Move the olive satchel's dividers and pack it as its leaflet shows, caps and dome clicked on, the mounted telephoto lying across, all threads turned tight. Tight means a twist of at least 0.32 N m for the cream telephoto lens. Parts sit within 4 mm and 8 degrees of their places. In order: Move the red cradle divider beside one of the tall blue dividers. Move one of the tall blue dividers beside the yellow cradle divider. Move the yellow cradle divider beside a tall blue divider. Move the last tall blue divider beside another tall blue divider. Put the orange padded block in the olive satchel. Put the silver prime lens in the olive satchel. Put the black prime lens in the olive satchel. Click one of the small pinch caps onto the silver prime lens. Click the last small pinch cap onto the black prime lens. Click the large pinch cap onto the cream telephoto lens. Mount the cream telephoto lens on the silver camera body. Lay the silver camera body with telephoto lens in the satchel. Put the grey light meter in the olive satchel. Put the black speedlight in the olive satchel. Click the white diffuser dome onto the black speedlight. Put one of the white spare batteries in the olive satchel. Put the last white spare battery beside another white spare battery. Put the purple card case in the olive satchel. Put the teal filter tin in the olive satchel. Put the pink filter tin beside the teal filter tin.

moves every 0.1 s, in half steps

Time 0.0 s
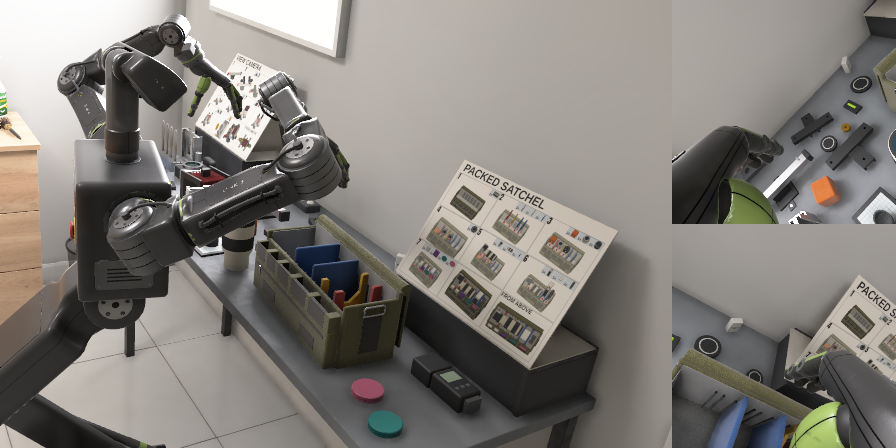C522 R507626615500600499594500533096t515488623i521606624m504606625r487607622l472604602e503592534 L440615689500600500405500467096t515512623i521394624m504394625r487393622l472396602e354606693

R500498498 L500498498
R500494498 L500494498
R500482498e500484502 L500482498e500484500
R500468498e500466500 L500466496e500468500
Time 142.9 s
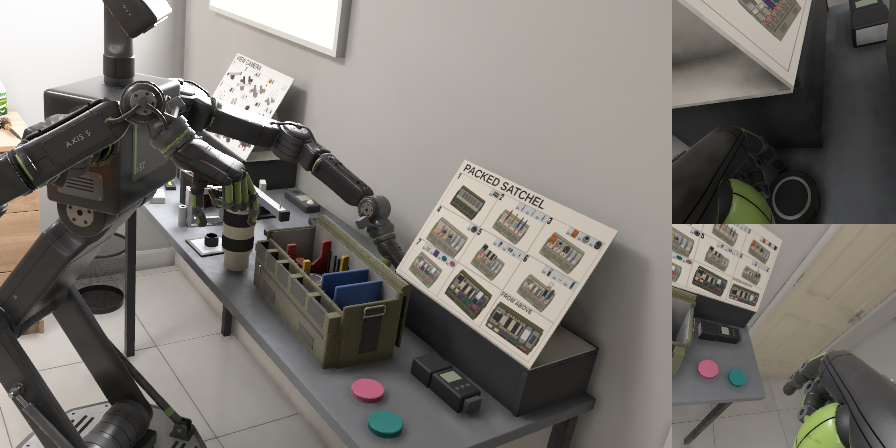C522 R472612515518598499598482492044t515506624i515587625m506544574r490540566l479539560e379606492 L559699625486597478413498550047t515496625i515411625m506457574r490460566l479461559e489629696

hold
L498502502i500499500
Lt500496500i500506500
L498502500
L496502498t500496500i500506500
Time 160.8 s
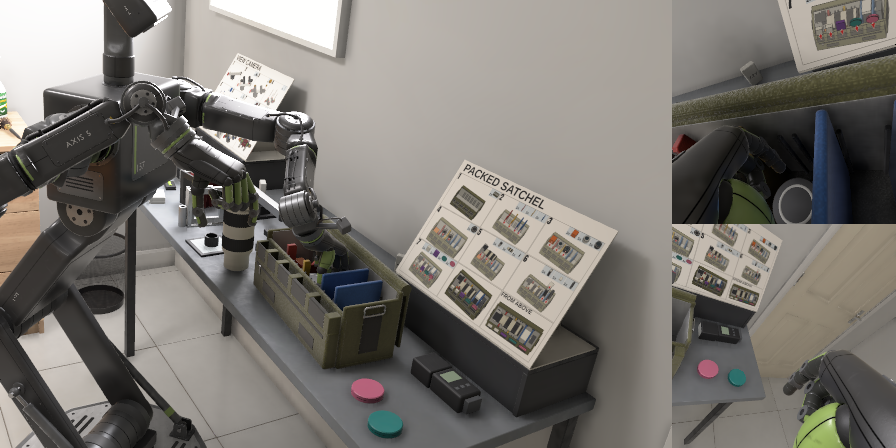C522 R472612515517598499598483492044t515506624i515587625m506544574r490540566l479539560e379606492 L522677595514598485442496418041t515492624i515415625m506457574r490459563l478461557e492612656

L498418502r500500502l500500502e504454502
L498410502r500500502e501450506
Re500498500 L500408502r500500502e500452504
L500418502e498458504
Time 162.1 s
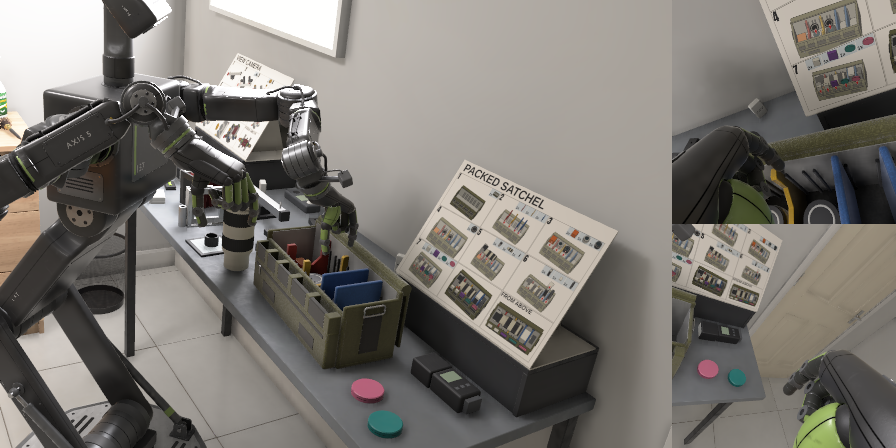C522 R472612515518598499598482492044t515506624i515587625m506544574r490540566l479539560e379607492 L522654595510599487430498429045t515494624i515412625m506457574r490460566l478461559e493596660

L500496502506536503500
L500496502506536503500
L500496502506534503500
L498496502506534503500
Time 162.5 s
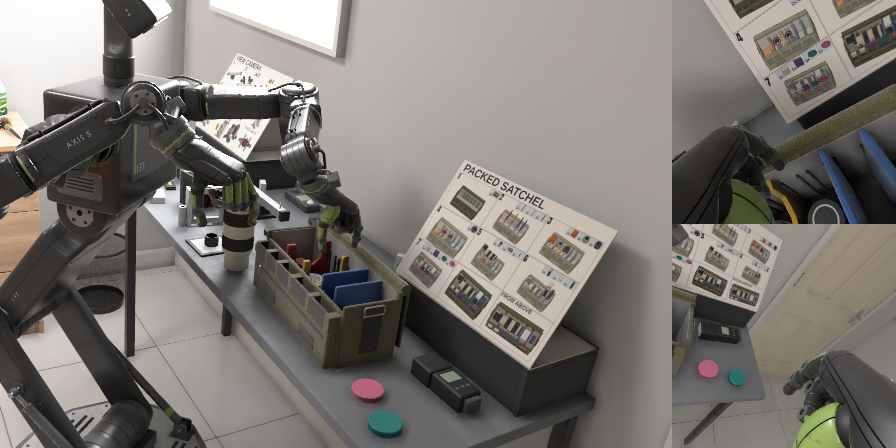C522 R472612515517598499598482492044t515506624i515587625m506544574r490540566l479539560e379607492 L522654595505599490414499449045t515494624i515412625m506457574r490460566l478461559e493595664

L498498500506534503500e501490514
L500498500506534503500
L500496502506534503500
L500496502506534503500
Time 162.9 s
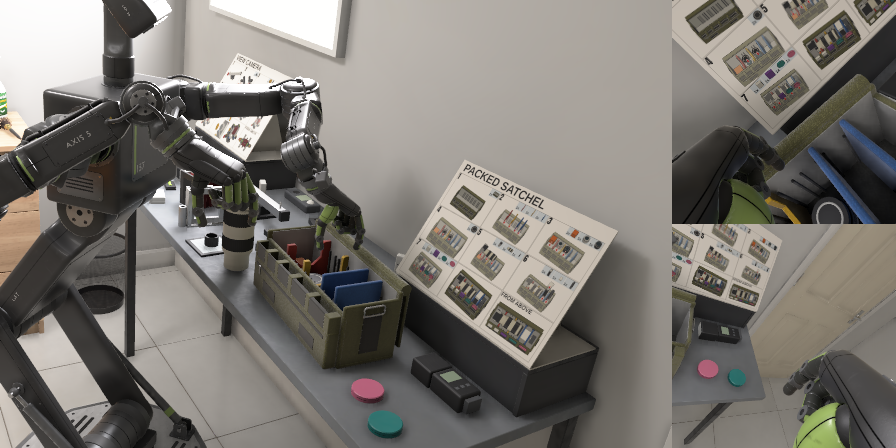C522 R472612515517598499598482492044t515506624i515587625m506544574r490540566l479539560e379607492 L522654595501600495404499473045t515494624i515412625m506457574r490460566l478461559e493594668

L500496502506534503500
L498498500506534503500
L498498500506534501500e499490514
L500498502506530501500
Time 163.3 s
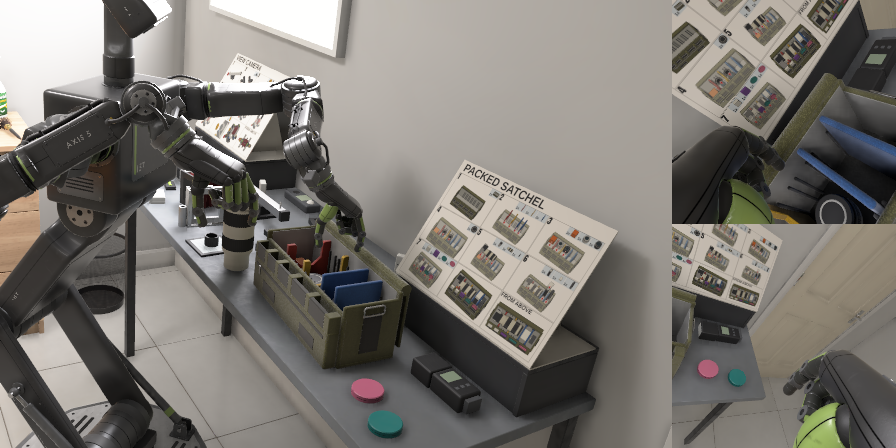C522 R472612515517598499598483492044t515506624i515587625m506544574r490540566l479539560e379607492 L522654595499600500400499499045t515494624i515412625m506457574r490460566l478461559e494593672

L498496502502518502500
L498498502500506502500
L500498504500502500500
L500498504
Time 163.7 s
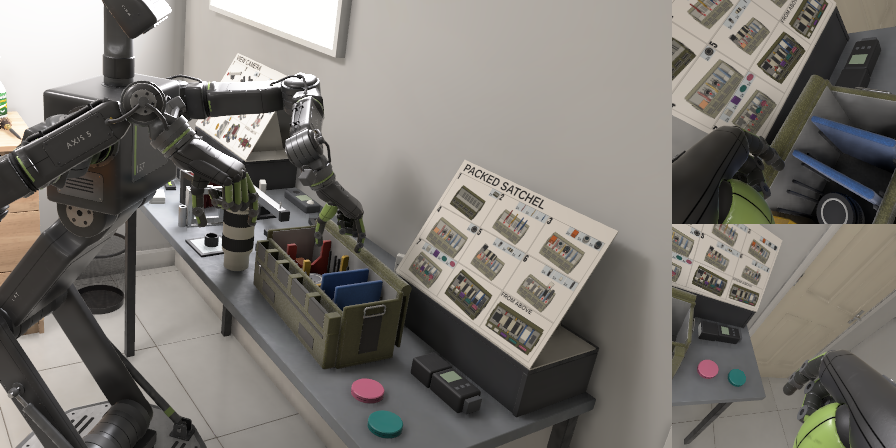C522 R472612515517598499598482492044t515506624i515587625m506544574r490540566l479539560e379607492 L522653595498600502400498507045t515494624i515412625m506457574r490460566l478461559e494592674

hold
L498504502
L498530502
L498560504
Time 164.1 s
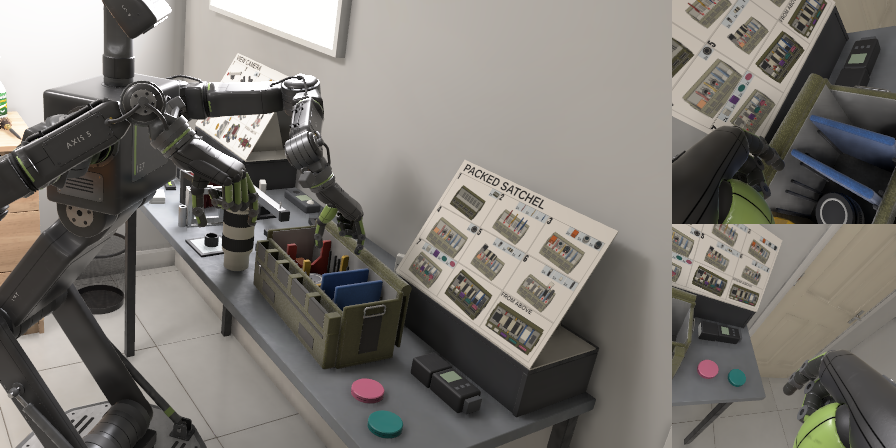C522 R472612515518598499598482492044t515506624i515587625m506544574r490540566l479539560e379607492 L522656595498600502400498507045t515494624i515412625m506457574r490460566l478461559e494594673

L498574504
L496574504
L496572504e503538492
L496566504e501534488
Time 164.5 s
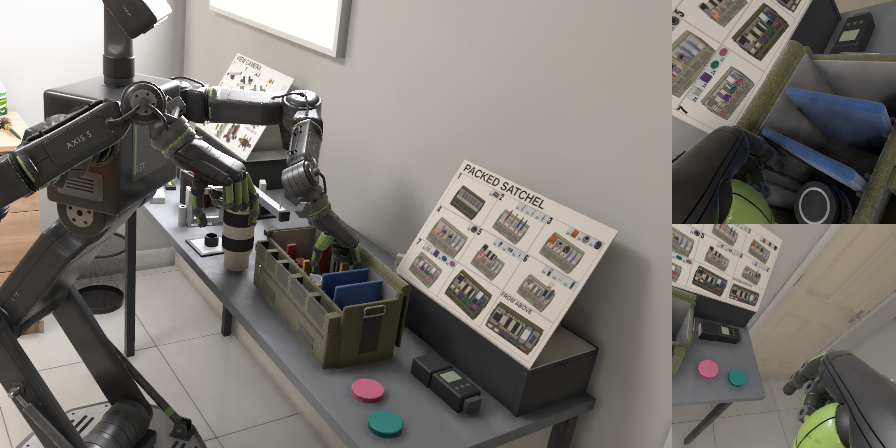C522 R472612515517598499598483492044t515506624i515587625m506544574r490540566l479539560e379606492 L522672595497600502400497507045t515494624i515412625m506457574r490460566l478461559e495603672

L498556504e501530490
L498544502e499526490
L500530502
L498524504
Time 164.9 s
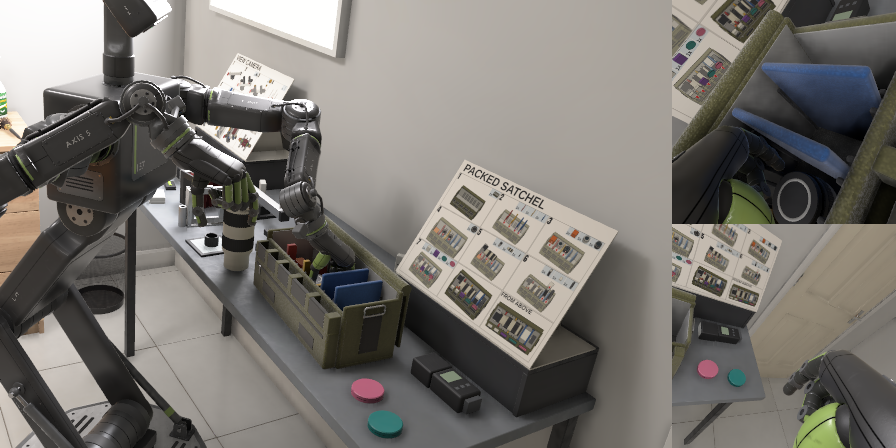C522 R472612515518598499598482492044t515506624i515587625m506544574r490540566l479539560e379606492 L522682595498600502400497508045t515494624i515412625m506457574r490460566l478461559e495608670

L498514504
hold
L500498502
hold
Lt500495500i500505500
L500498502
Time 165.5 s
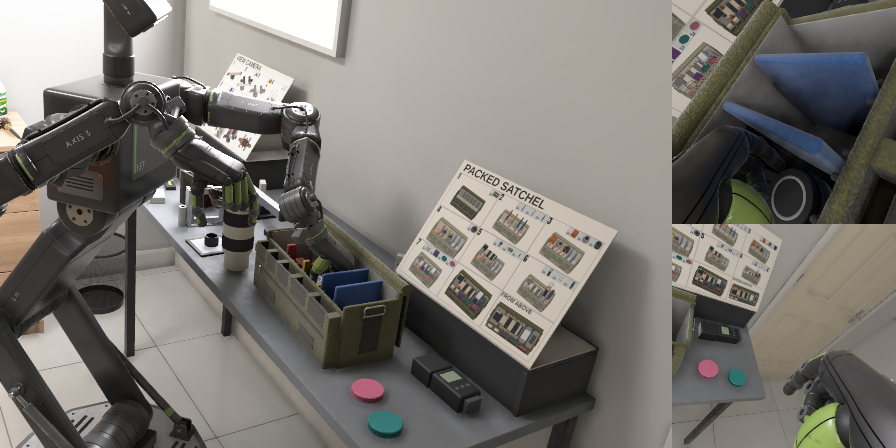C522 R472612515517598499598482492044t515506624i515587625m506544574r490540566l479539560e379606492 L522685595498600502400497508044t515494624i515413625m506457574r490460566l478461559e495610670

Lt500495500i500505500
L500498502t500495500i500505500
Lt500496500i500505500
Li500505500
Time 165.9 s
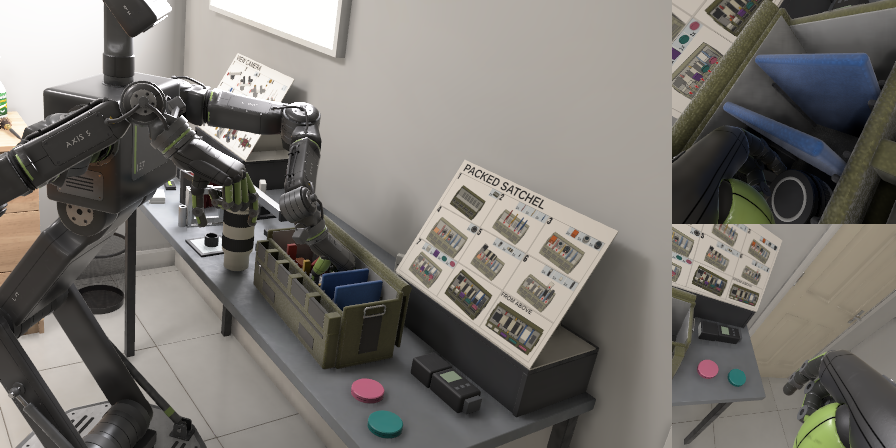C522 R472612515517598499598482492044t515506624i515587625m506544574r490540566l479539560e379606492 L522685595498600502400497507034t515487624i515420626m506457574r490460566l478461559e495610670

Lt500496500i500500499
Lt500498500i500503500
Lt501489499i501512499m500500498r500500498l501500499
Lt502481497i502521497m500500497r500500497l501500497
Lt502478496i503524495m500500497
Lt502477496i503525495m500500497r500500497
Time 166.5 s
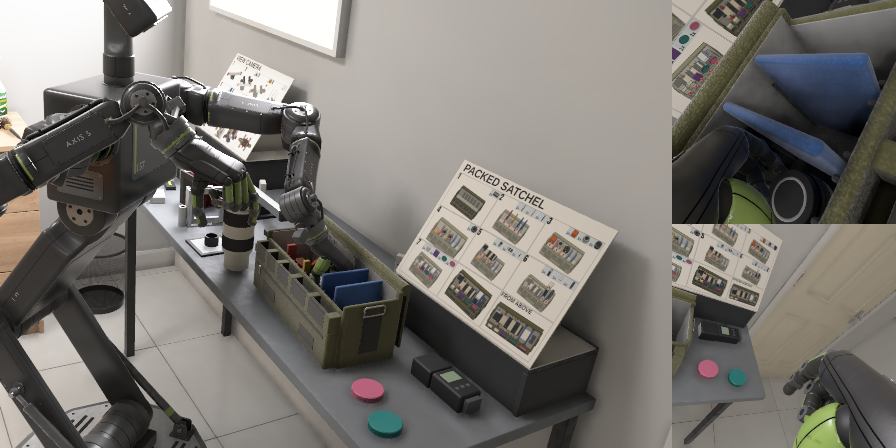C522 R472612515517598499598482492044t515506624i515587625m506544574r490540566l479539560e379606492 L522685595498600502400498507031t515485624i516422625m506457571r490460563l479461557e495610670

Lm500500497r500500497l500500498
Lt502476496i502524495m500500497l501499498
L498500502m500500497r500500497l501499498
L498504502500498500500t502476495m500500497l500499498
L498512502m500500497r500500497l500500498
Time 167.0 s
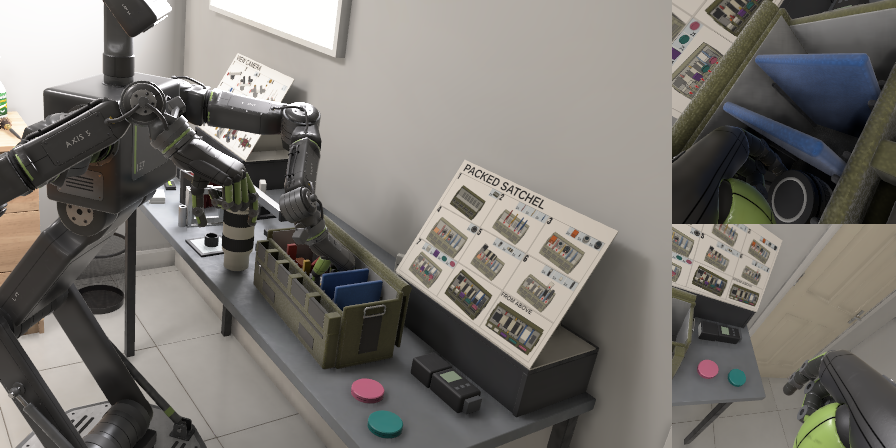C522 R472612515517598499598482492044t515506624i515587625m506544574r490540566l479539560e379606492 L522685595498600501400498507031t515485624i515422625m506457566r491460559l479460554e495610670

L498516502
L498522504m500499498r499499498l500499498
L498528504
L498532504502500500500
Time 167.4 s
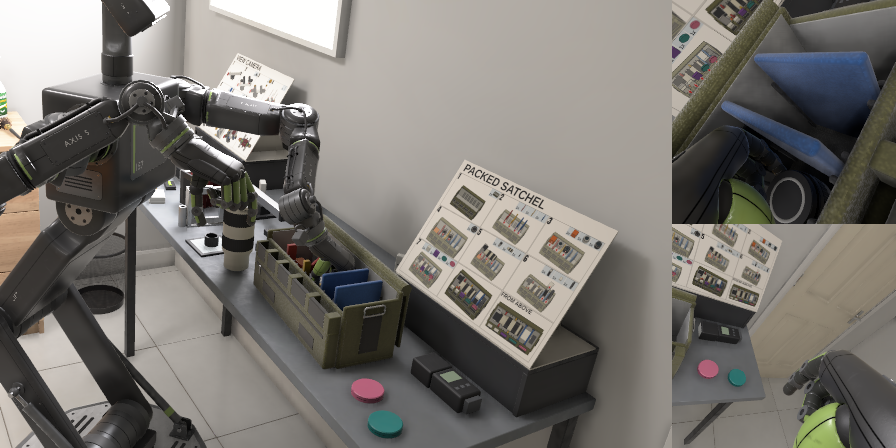C522 R472612515518598499598482492044t515506624i515587625m506544574r490540566l479539560e379606492 L522685595498600501400498507032t514486624i515422625m506456564r490459557l479459552e495611670

L498532504m500499499r500499499l500499499
L496528506
L496516506
L497504506r500498499
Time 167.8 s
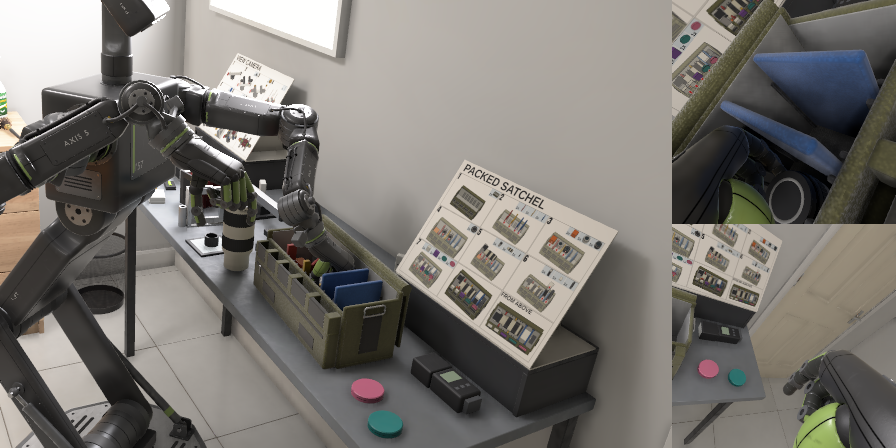C522 R472612515518598499598482492044t515506624i515587625m506544574r490540566l479539560e379606492 L522685595500600501400500507033t514487624i515423625m506455563r490458556l478458551e494611669

L498496504
L496488504
L496486504
L498484502
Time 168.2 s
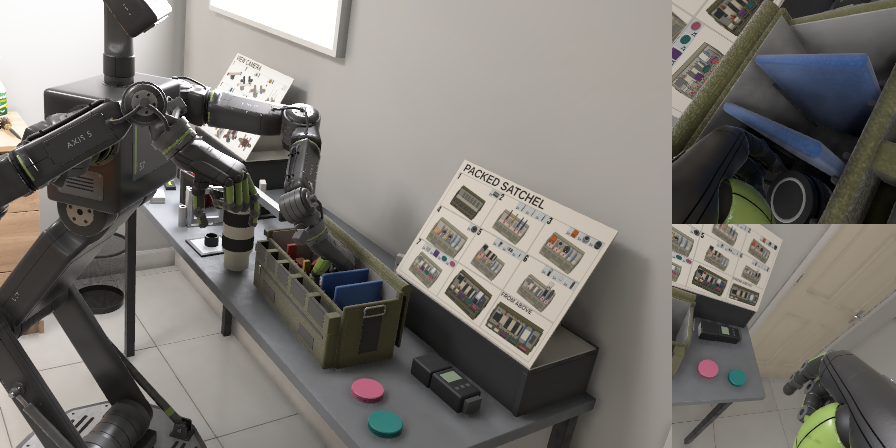C522 R472612515517598499598483492044t515506624i515587625m506544574r490540566l479539560e379606492 L522684595498600502400498507032t515486624i515422625m506455563r490457555l478458551e495610670

L498488502
hold
L500494502
Le500494498
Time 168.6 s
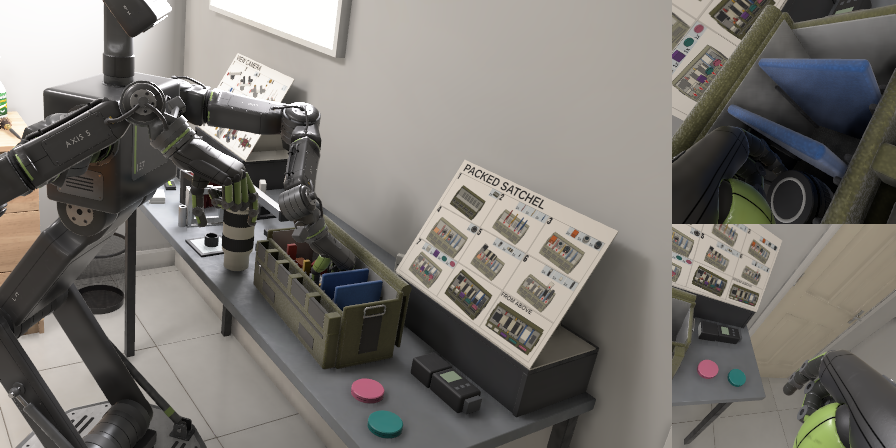C522 R472612515518598499598482492044t515506624i515587625m506544574r490540566l479539560e379606492 L522683595498600502400498507032t515486624i515422625m506455563r490457555l478458551e495610670

hold
hold
L498496502
hold
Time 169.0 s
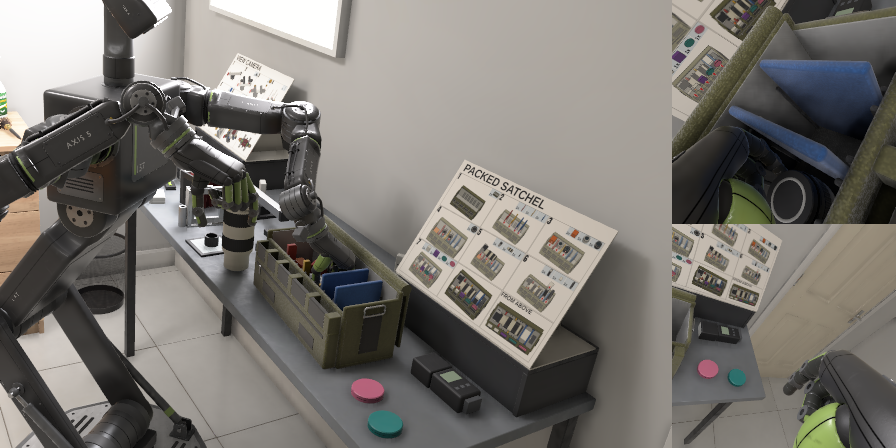C522 R472612515517598499598482492044t515506624i515587625m506544574r490540566l479539560e379607492 L522683595498600502400498507032t515486624i515422625m506455563r490457555l478458551e495609670

hold
Lt501476496i502524495
hold
hold
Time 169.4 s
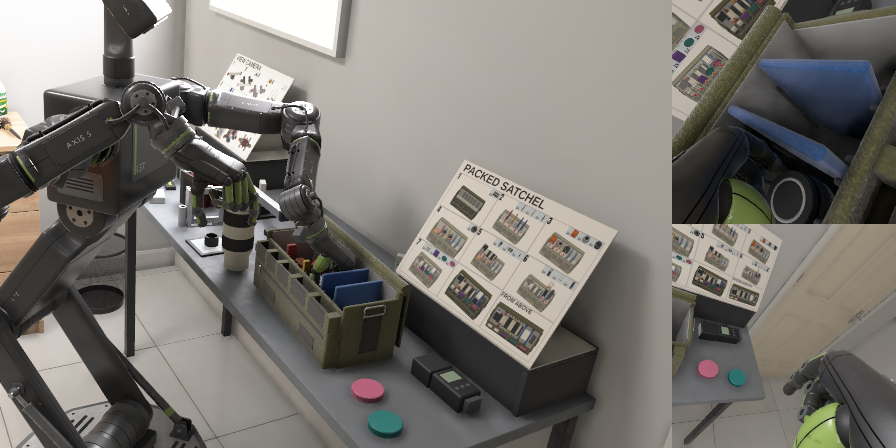C522 R472612515517598499598482492044t515506624i515587625m506544574r490540566l479539560e379607492 L522683595498600502400498507032t514486624i515423625m506455563r490457555l478458551e495609670

L498502502498500498500
L498506500498500496500
L498508502
L500504502498500498500
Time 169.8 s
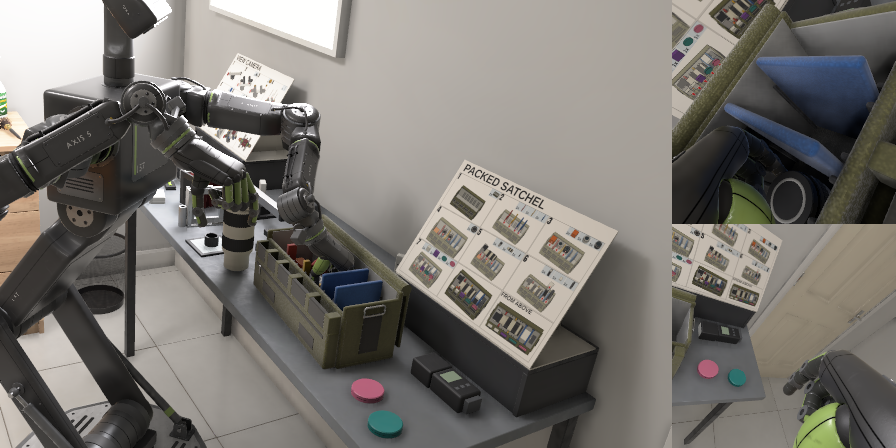C522 R472612515517598499598483492044t515506624i515587625m506544574r490540566l479539560e379607492 L522685595500600501400500507032t514486624i515423625m506455563r490457555l478458551e495610670

L498500502498500498500
L498498502
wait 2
L498500502t501482497i502517497
Lt500495500i500505500
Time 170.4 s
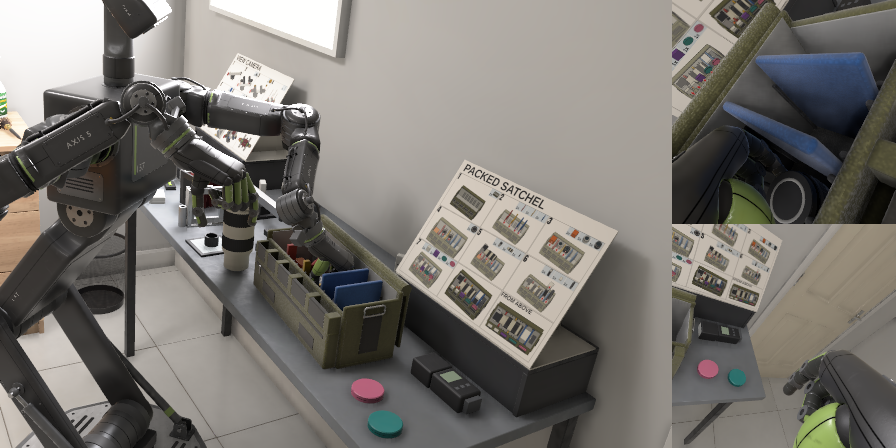C522 R472612515517598499598482492044t515506624i515587625m506544574r490540566l479539560e379607492 L522685594501600501400501507034t514487624i515422625m506455563r490457555l478458551e495611670

Lt500501500i500499500
Lt500503500i500497500
Lt500505500i500495500m500500501
Lt501506500i500493500m500501505r500501502l500501501
Lt501503500i500495500m500502507r500502506l501502505
Lm500502508r500502504l501503505
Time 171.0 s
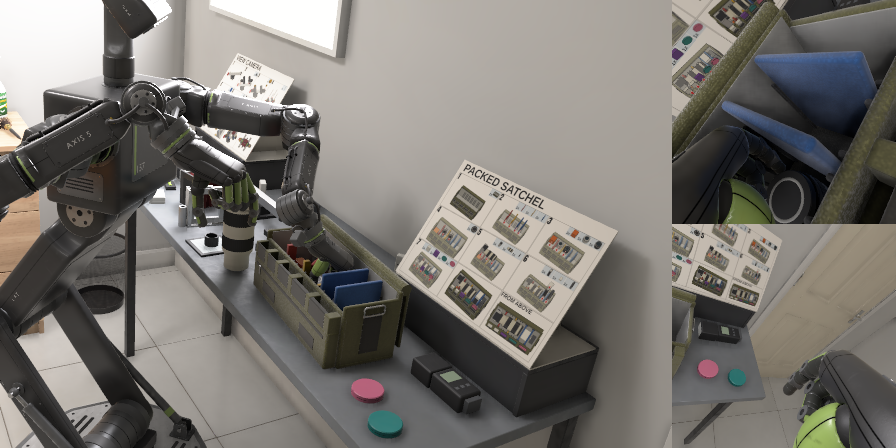C522 R472612515517598499598483492044t515506624i515587625m506544574r490540566l479539560e379607492 L522685594501600501400501507043t514493624i515415625m506456567r490458558l478459552e495611670

L500492502t501499500m500500506r500502506l501502506
L500476502r500501505l500501504
L498456502i500501500m500499502r500501505l500500503
L498438502r500500502e500458502
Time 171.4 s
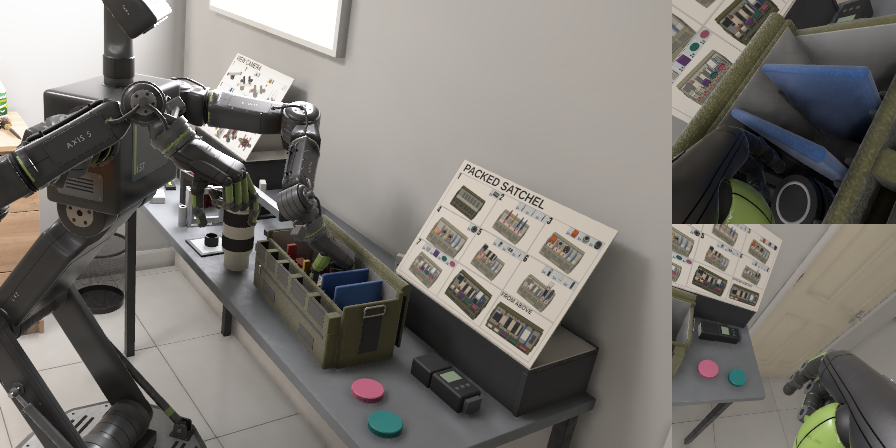C522 R472612515517598499598483492044t515506624i515587625m506544574r490540566l479539560e379607492 L522681594501600501400501507042t515492624i515414625m506456573r490460565l479461558e495608671

Re498496500 L500422502m500500501r500500501l500500501
L500412502
L498408502
L498416504
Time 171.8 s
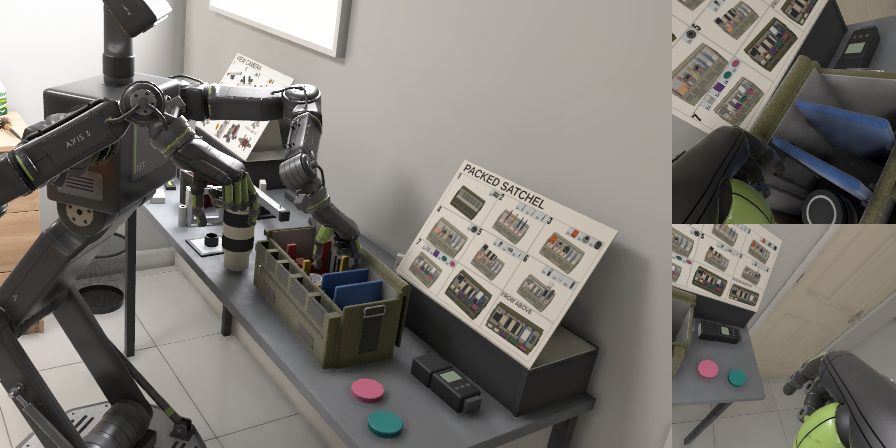C522 R472612515518598499598482492044t515506624i515587625m506544574r490540566l479539560e379606492 L522663594501600501400501506041t515492624i515415625m506456574r490460566l478461559e494597672

L498428502
L498458502
hold
hold
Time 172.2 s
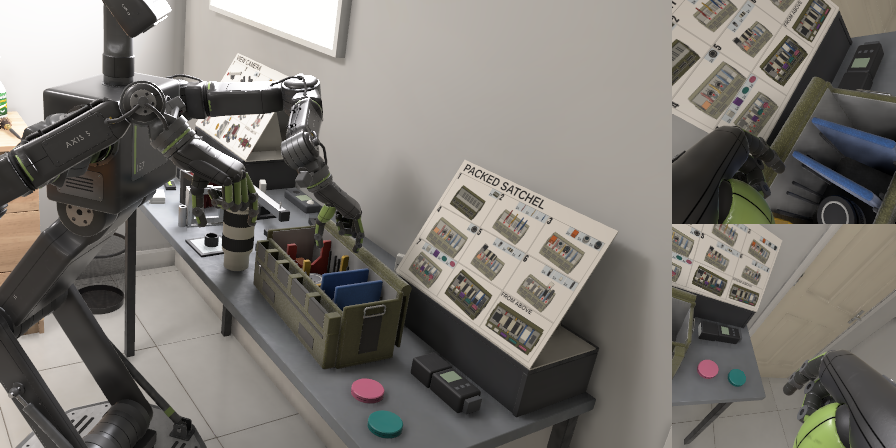C522 R472612515517598499598482492044t515506624i515587625m506544574r490540566l479539560e379606492 L522654594501600501400501506041t515492624i515415625m506456574r490460566l478461559e494593673

hold
Ri500501500m500500501
Rt500496500i502506501m499501513
Rt500489500i505513500m498515535
Rt500484499i506514499m499547547
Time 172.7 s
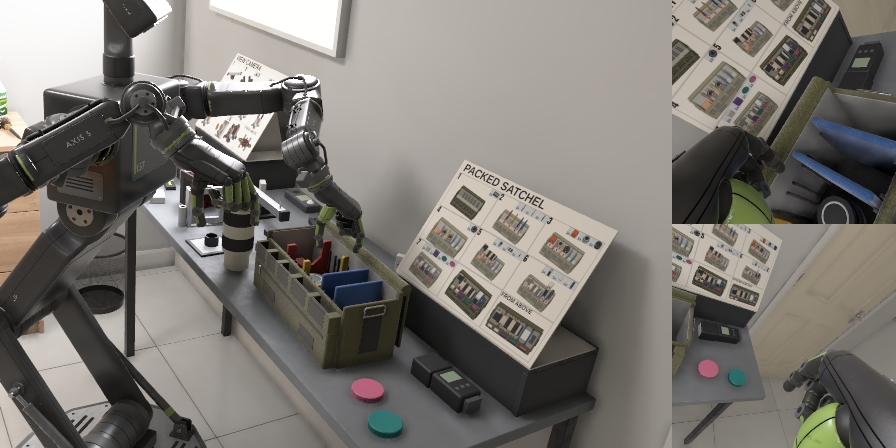C522 R472612515517598499598482492053t515501625i517594626m505545590r490540566l479539560e379606492 L522654594501600501400501506041t515492624i515415625m506456574r490460566l478461559e494593673

Rt500486499i506510499m501559536
Ri504507499m502543514
Rm501523501
Rt500499500
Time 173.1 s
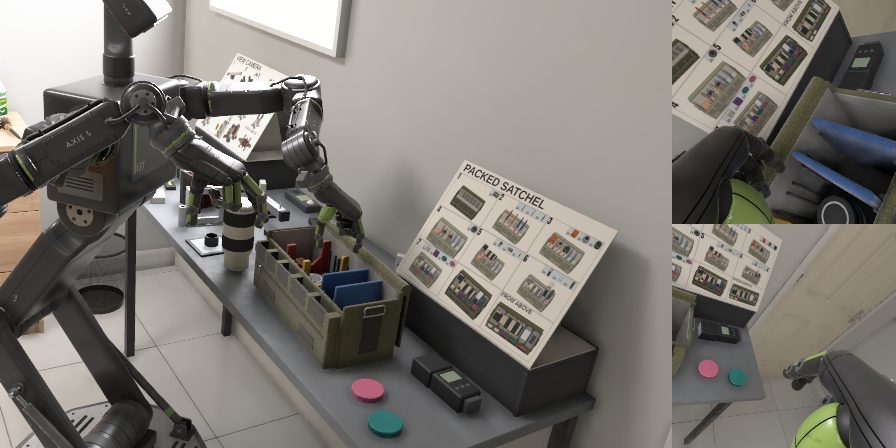C522 R472612515517598499598482492096t515488623i523606624m506602625r490540566l479539560e379606492 L522654594501600501400501506041t515492624i515415625m506456574r490460566l478461559e494593673

Rm500505500
hold
hold
R511510491502514500500t500507502i500495501m500495500 L498486528498504500500
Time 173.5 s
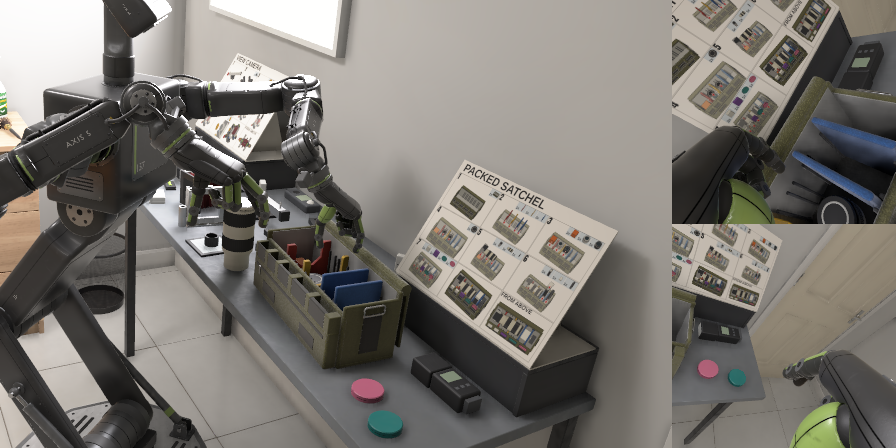C522 R472612515517598499598482492096t515488623i523605624m506606625r490540566l479539560e379606492 L522654594501600501400501506041t515492624i515415625m506456574r490460566l478461559e494593673

R524522478502528502500t500504501 L495474554498506498500
R530526474502532504500t500506501i500495500m500495500 L493462578498508496500e491476584
R530526472502534504500t500504500i501500499m500495500 L492456592498510496500e484476599
R529528468504536502500i501503498 L490452599498512496500e475480610
